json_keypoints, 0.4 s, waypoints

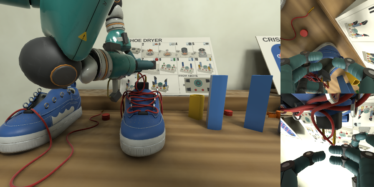R 560 -11 176, 82 -58 3, 58 82 0, 6, tips 0 -12 129, 12 11 131, -12 11 130. L 617 51 142, 3 -17 -98, 71 -69 14, 17, tips 0 18 130, 12 -17 131, -12 -17 131. Base. Head 0 10. Camera 188 0 159, 98 0 -17, 0 -100 0
{"right": {"points": [462.4, 58.8, 172.9, 552.8, -21.0, 176.4, 567.7, 0.0, 176.4], "thumb": [0.0, -11.8, 129.1], "index": [11.5, 11.0, 130.8], "middle": [-11.5, 11.0, 130.4]}, "left": {"points": [613.2, 72.4, 259.8, 629.9, 38.5, 144.4, 603.2, 64.2, 139.1], "thumb": [0.0, 17.9, 129.6], "index": [11.5, -16.6, 130.6], "middle": [-11.5, -16.8, 130.9]}, "base": [0.0, 0.0, 0.000], "head": [0.000, 0.175]}

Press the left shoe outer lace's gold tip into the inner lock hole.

{"right": {"points": [460.3, 58.8, 165.0, 551.0, -20.8, 168.3, 565.5, -0.3, 168.4], "thumb": [0.0, -11.6, 128.9], "index": [11.5, 10.9, 130.9], "middle": [-11.5, 10.9, 130.7]}, "left": {"points": [613.3, 73.5, 260.1, 629.4, 39.6, 144.7, 603.1, 64.9, 139.4], "thumb": [0.0, 17.8, 129.6], "index": [11.5, -16.5, 130.7], "middle": [-11.5, -17.0, 131.0]}, "base": [0.1, -0.1, 0.000], "head": [0.002, 0.175]}
